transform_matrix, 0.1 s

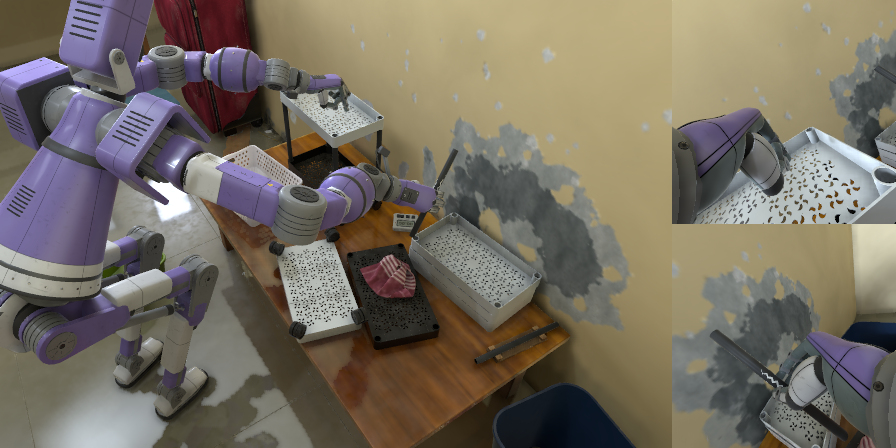R 609 -597 281, 81 -5 -59, -6 -100 0, 10, tips 16 33 124, 22 58 125, 4 58 125, -13 56 121. L 722 -246 366, 27 -37 -89, -75 50 -44, 0, tips 22 -46 82, 17 -51 126, 6 -44 75, -10 -40 67. Base. Camera -369 -972 1164, 59 42 -69, 56 -83 -3
right matrix: 0.588 -0.059 0.807 0.609 -0.035 -0.998 -0.048 -0.597 0.808 0.000 -0.589 0.281; gripper: 0.010; thumb: 0.016 0.033 0.124; index: 0.022 0.058 0.125; middle: 0.004 0.058 0.125; ring: -0.013 0.056 0.121
left matrix: -0.601 -0.750 0.274 0.722 -0.787 0.496 -0.367 -0.246 0.140 -0.437 -0.889 0.366; gripper: 0.000; thumb: 0.022 -0.046 0.082; index: 0.017 -0.051 0.126; middle: 0.006 -0.044 0.075; ring: -0.010 -0.040 0.067
base: 0.000 0.000 0.000

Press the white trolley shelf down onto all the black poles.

right gripper: 0.000; thumb: 0.016 0.061 0.112; index: 0.020 0.042 0.118; middle: 0.005 0.050 0.121; ring: -0.012 0.053 0.120
left matrix: -0.601 -0.750 0.274 0.722 -0.787 0.496 -0.367 -0.246 0.140 -0.437 -0.889 0.356; thumb: 0.022 -0.044 0.080; index: 0.017 -0.048 0.125; ring: -0.010 -0.040 0.066
